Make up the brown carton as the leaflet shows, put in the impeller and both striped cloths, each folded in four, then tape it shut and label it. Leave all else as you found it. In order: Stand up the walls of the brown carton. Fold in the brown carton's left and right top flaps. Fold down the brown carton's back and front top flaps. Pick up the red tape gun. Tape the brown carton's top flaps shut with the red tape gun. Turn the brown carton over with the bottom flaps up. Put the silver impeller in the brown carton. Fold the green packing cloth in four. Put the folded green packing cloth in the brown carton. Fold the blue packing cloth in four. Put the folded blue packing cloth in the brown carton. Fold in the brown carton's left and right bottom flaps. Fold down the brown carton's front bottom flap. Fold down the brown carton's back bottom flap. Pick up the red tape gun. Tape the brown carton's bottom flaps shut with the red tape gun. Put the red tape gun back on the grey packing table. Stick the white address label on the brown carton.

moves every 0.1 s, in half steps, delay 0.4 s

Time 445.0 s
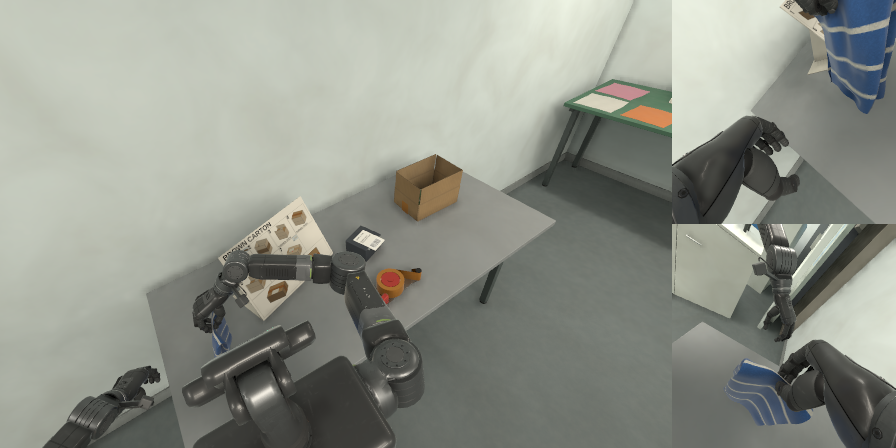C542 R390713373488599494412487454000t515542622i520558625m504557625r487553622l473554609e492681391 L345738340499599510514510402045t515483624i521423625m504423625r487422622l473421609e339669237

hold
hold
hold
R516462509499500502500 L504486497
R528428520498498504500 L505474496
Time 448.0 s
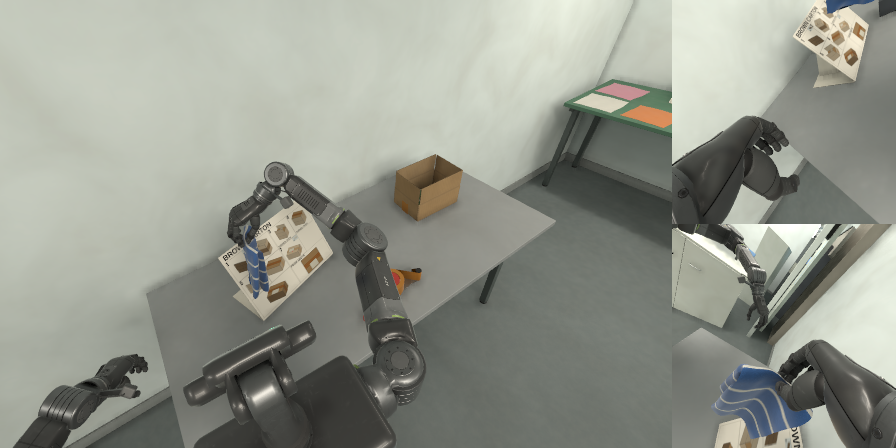C542 R419665413479597489415476453000t515543622i520558625m504558625r487552622l473554609e505659395 L347716338499599510514510402045t515483624i521423625m504423625r487422622l473421609e341665231

hold
hold
hold
hold
B500499500
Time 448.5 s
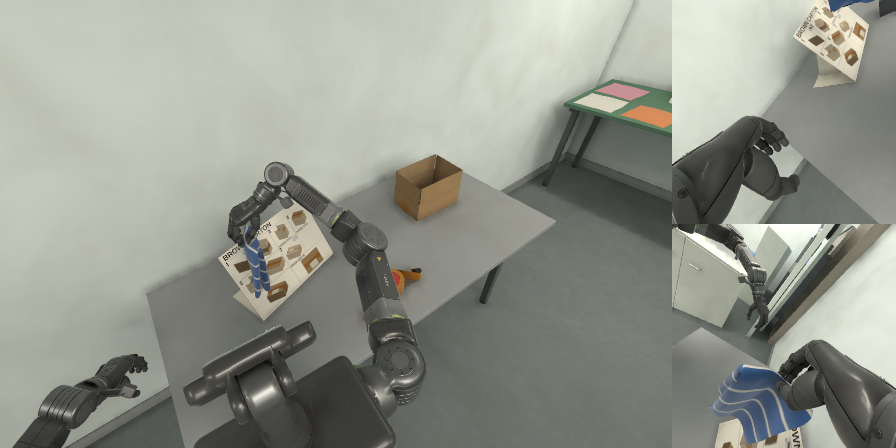C542 R419666413479597489415476453000t515543622i520558625m504558625r487552622l473554609e505659395 L347716338499599510514510402045t515483624i521423625m504423625r487422622l473421609e341665231

B501495500
B502490500
R508498502499500502500 B504485501
B505480501
B506475501
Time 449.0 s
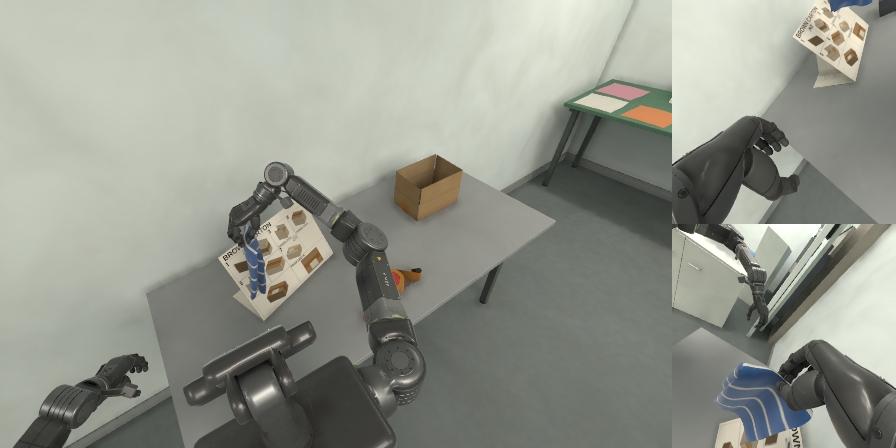C542 R419665413479597489415476453000t515543622i520558625m504558625r487552622l473554609e505659396 L348716338499599510514510402045t515483624i521423625m504423625r487422622l473421609e341665231

B507470501
B508465501
R503498499 B509461501
B510456501
B511453502
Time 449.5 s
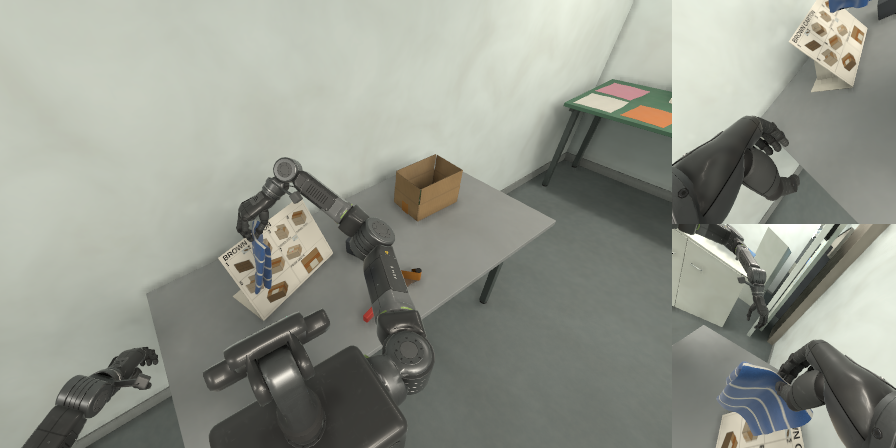C542 R426665419479597488415476453000t515543622i520558625m504557625r487552622l473554609e512659402 L354716344499599510514510402045t515483624i521423625m504423625r487422622l473421609e347665237

B512449502
B513445502
B514442502
B515438502
B515435502
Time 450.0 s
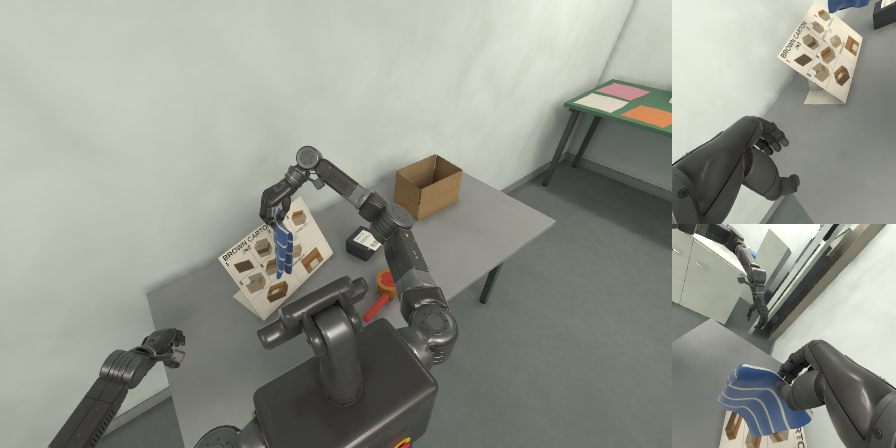C542 R441665433479597488415476452000t515543622i520558625m504557625r487552622l473554609e527659416 L370716358499599510515510402045t515483624i521423625m504423625r487422622l473421609e364665251

B515433502
B516431502
B517429503
B517427503
B517426503
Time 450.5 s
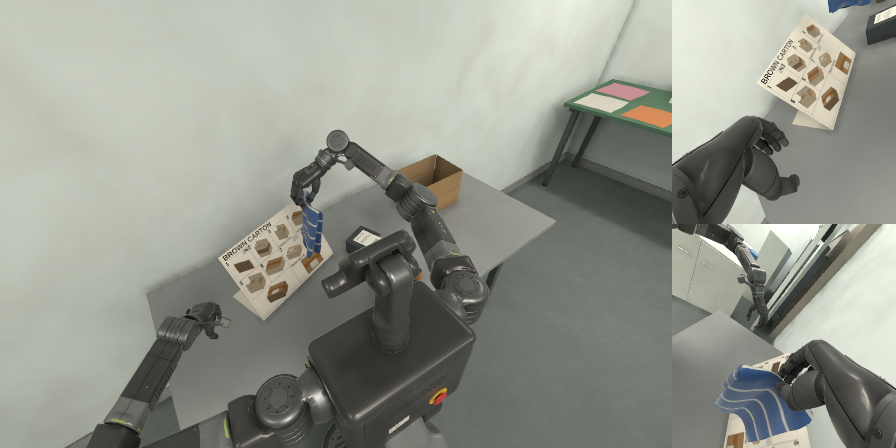C542 R463665454479597488416476452000t515543622i520558625m504557625r487552622l473554609e550659438 L393716378499599510516510402045t515483624i521423625m504423625r487422622l473421609e388665272

B518426502
B518425502
B518424502
B518424503
B518424503
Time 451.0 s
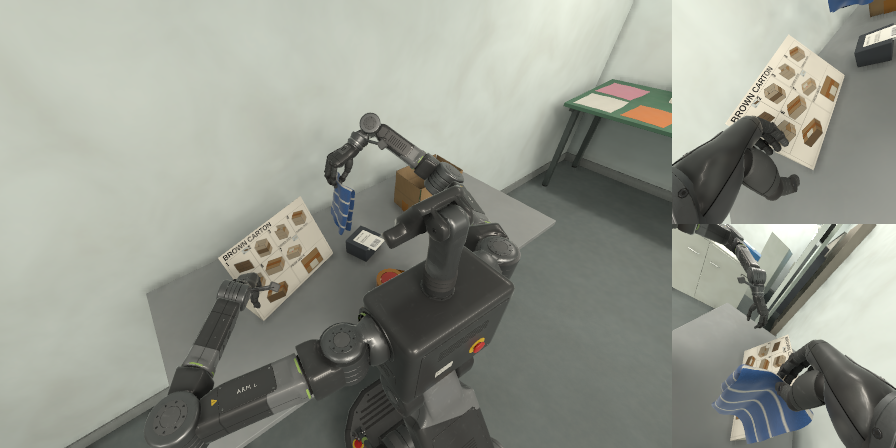C542 R490666480479597488416476451000t515543622i520558625m504558625r487552622l473554609e577659465 L421716403499599510516510402045t515483624i521423625m504423625r487422622l473421609e416665297

B518425503
B517426502
B517428502
B516431502
B516433503
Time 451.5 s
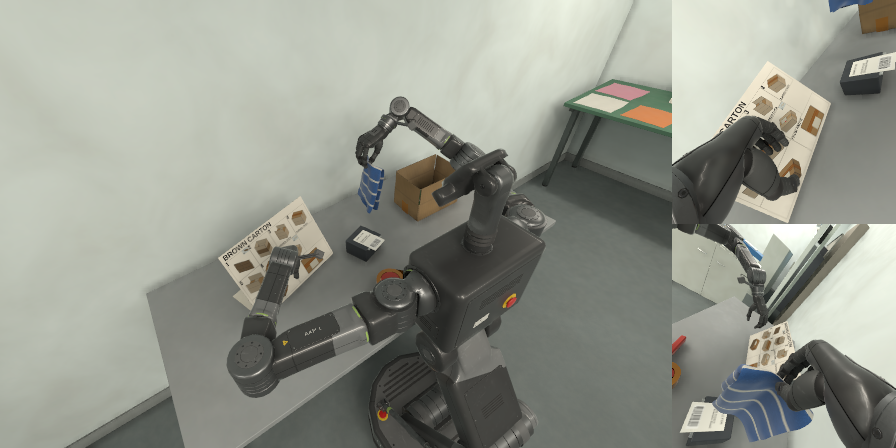C542 R518665508479597488417476450000t516543622i520558625m504558625r487552622l473554609e605659493 L449716430499599510517510402045t515483624i521423625m504423625r487422622l473421609e446665324

B515435502
B515438502
B514440502
B513443502
B512447502
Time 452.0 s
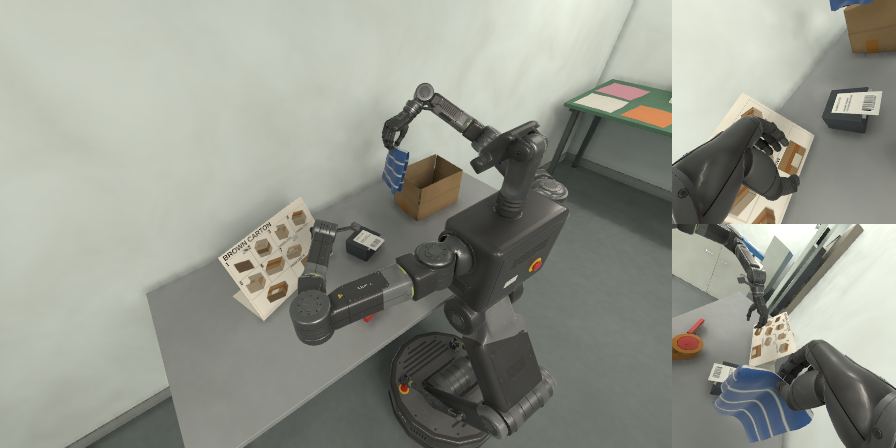C542 R545665534479597487417476450000t516543622i520558625m504557625r487552622l473554609e632659520 L477716456499599510518510402045t515483624i521423625m504423625r487422622l473421609e474665349

B512451502
B511455502
B509459501
B508464501
B507469501
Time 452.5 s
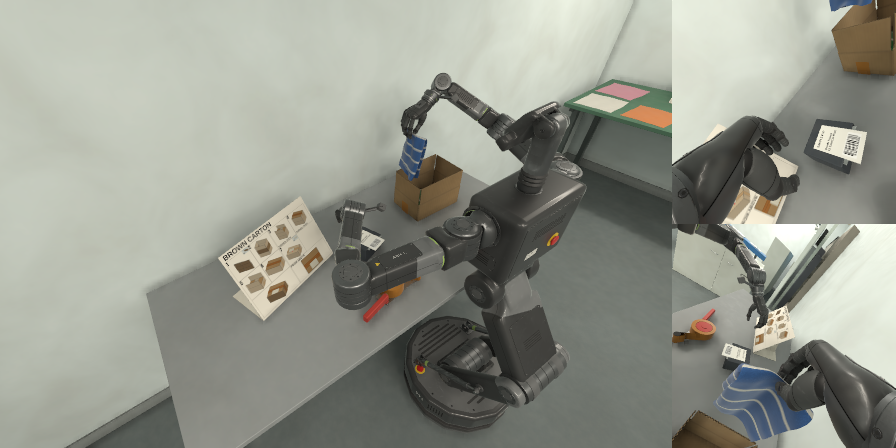C542 R567665556479597487418476449000t516543622i520558625m504557625r487552622l473554609e653659543 L499716478498599510519510402045t515483624i521423625m504423625r487422622l473421609e497665370

B507473501
B505478501
B504483500
B503488500
B502493500
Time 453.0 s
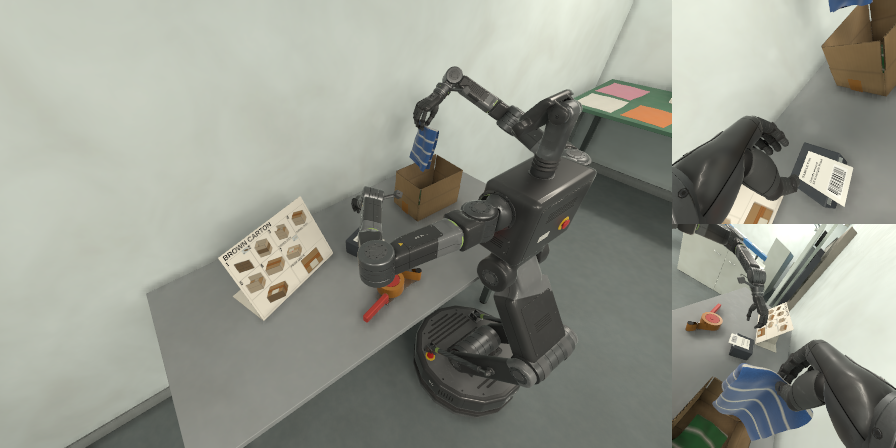C542 R581665571479597487418476449000t516543622i520558625m504557625r487552622l473554609e668659558 L514716492498599510519510402045t515483624i521423625m504423625r487422622l473421609e513665385

hold
hold
hold
hold
hold
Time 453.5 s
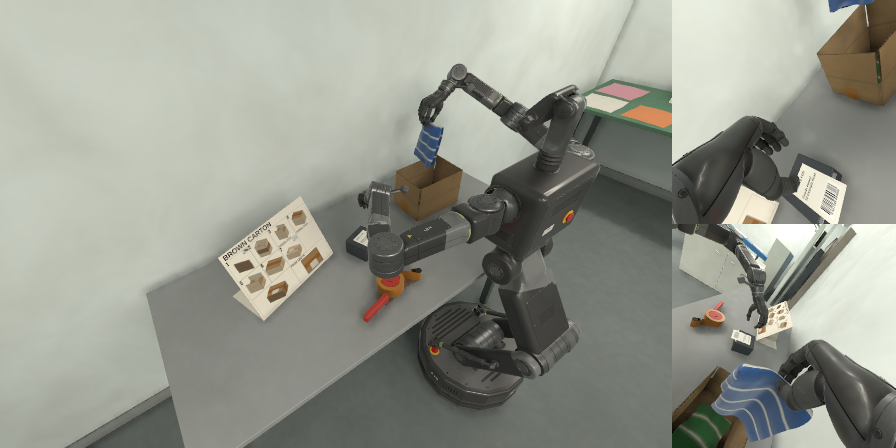C542 R587666577479597487418476448000t516543622i520558625m504557625r487552622l473554609e674659564 L520716498498599510520510402045t515483624i521423625m504423625r487422622l473421609e519665391

hold
hold
hold
hold
hold
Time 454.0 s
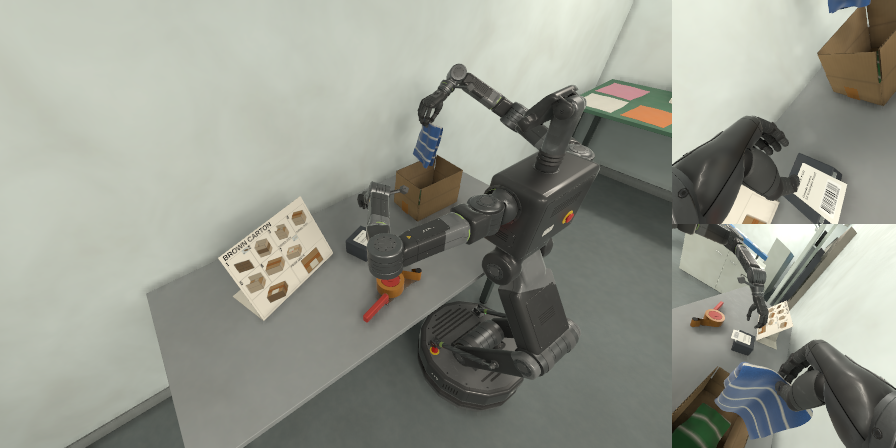C542 R586665577480597487418476448000t516543622i520558625m504557625r487552622l473554609e673659564 L519716498499599510520511403045t515483624i521423625m504423625r487422622l473421609e518665391

hold
hold
hold
R529504502501502498500
R556510504502504497500
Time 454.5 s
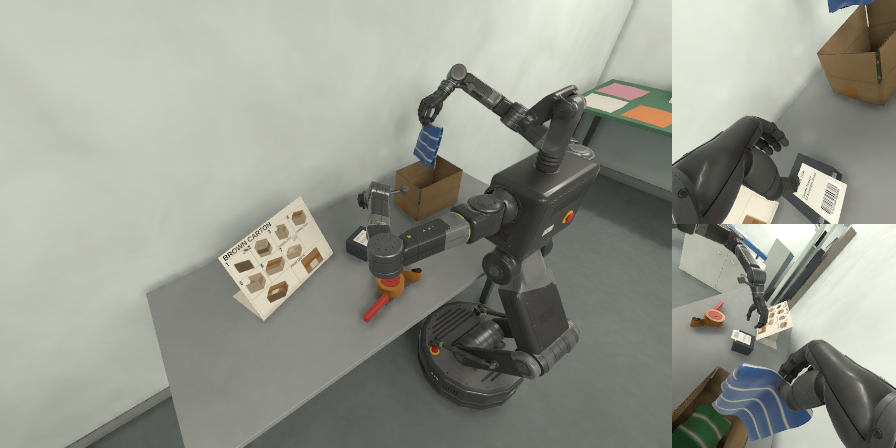C542 R586665577480597487418476448000t516543622i520558625m504557625r487552622l473554609e674659564 L519716498499599510520510402045t515483624i521423625m504423625r487422622l473421609e519665391

R575516509502506497500
R571518507502506497500
R554532508503504495500
R532546508503500495500
R520554510501500494500
